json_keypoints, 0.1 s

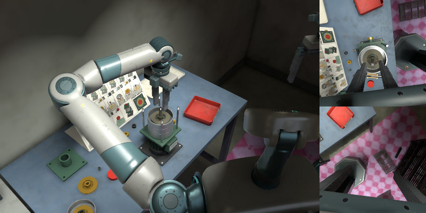R 455 -345 419, 1 0 -100, 0 -100 0, 128. L 533 194 278, 1 0 -100, -76 -65 0, 37. Base. Camera -313 318 1088, 71 -10 -69, -14 -99 0
{"right": {"points": [453.9, -345.0, 538.6, 454.7, -271.0, 418.6, 454.6, -419.0, 418.6]}, "left": {"points": [532.0, 194.0, 398.4, 511.5, 175.3, 278.2, 554.4, 212.4, 278.5]}, "base": [0.0, 0.0, 0.000]}

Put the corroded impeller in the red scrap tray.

{"right": {"points": [454.3, -344.9, 538.4, 455.0, -270.9, 418.4, 455.0, -418.9, 418.5]}, "left": {"points": [533.2, 193.8, 358.7, 512.6, 175.0, 238.6, 555.5, 212.1, 238.8]}}
